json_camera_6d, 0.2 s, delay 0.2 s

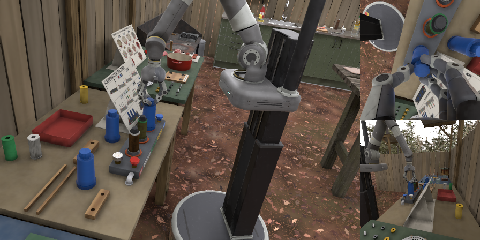R -141 -102 1408, -12 87 48, -98 -4 -18, 35, tips 0 -25 175, 30 9 174, 0 33 179, -30 10 174. Base. Camera 813, 12 -87 -48
{"arm": {"position": [-0.141, -0.102, 1.408], "rotation": [0.140, 0.499, -0.855, -0.983, -0.037, -0.182], "gripper": 0.035, "thumb": [0.000, -0.025, 0.175], "index": [0.030, 0.009, 0.174], "middle": [0.000, 0.033, 0.179], "ring": [-0.030, 0.010, 0.174]}, "base": [0.000, 0.000, 0.000]}

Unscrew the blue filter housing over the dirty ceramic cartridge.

{"arm": {"position": [-0.144, -0.103, 1.410], "rotation": [0.837, 0.347, -0.423, -0.534, 0.355, -0.767], "gripper": 0.020, "thumb": [0.000, -0.004, 0.167], "index": [0.030, 0.010, 0.174], "middle": [0.000, 0.009, 0.172], "ring": [-0.030, 0.009, 0.173]}, "base": [0.000, 0.000, 0.000]}
